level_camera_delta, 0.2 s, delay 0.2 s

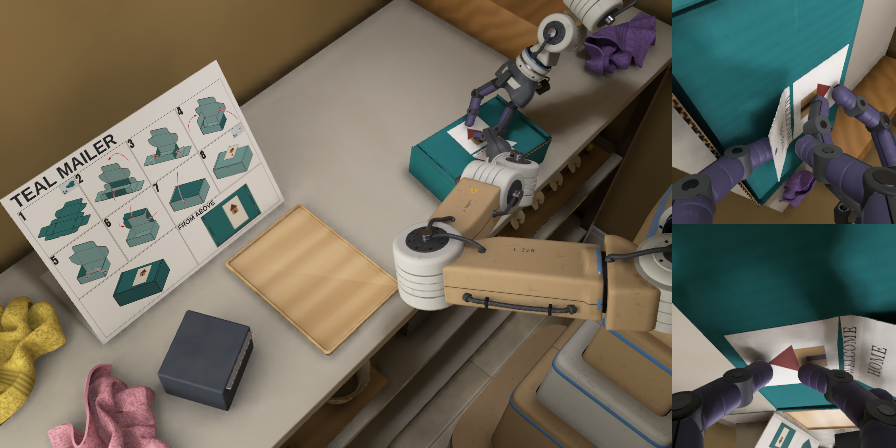R 272 1060 985, -53 83 -16, 34 3 -94, 17, tips 0 -16 145, 0 18 145. L 303 1053 917, 8 61 79, -41 -70 58, 12, tips 0 16 146, 0 -13 146. Base. Camera 1150, 1 81 58, 100 -1 0

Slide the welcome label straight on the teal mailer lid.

R502514500499500497530t500482506i500511504 L514494462500501499510t500500500i500490500 B500500500
